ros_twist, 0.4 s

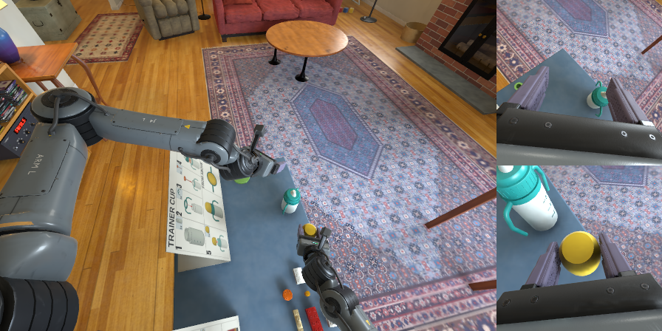R 556 24 66, 71 35 -61, 44 -90 0, 56. L 584 245 298, 77 -1 -64, -1 -100 0, 84. Head 38 54. Camera 217 45 819, 46 37 -81, 62 -78 0

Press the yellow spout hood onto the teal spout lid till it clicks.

right_twist: {linear: {x: 0.035, y: 0.108, z: 0.185}, angular: {x: 0.00, y: -0.01, z: 0.25}}
right_gripper: {position: 0.054}
left_twist: {linear: {x: 0.000, y: 0.000, z: 0.000}, angular: {x: 0.00, y: 0.00, z: 0.00}}
left_gripper: {position: 0.084}
head: {pan: 0.00, tilt: 0.00}
